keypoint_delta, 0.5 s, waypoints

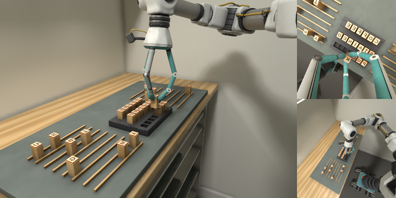R 15 228 607, -7 99 -13, 47 15 87, 15, tips 0 -9 198, 14 6 199, -16 7 199. Base. Camera 339, 0 36 93, 100 1 0

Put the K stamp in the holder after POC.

R499533499508502516495497490t500501500i491498498m507499498 B500500500
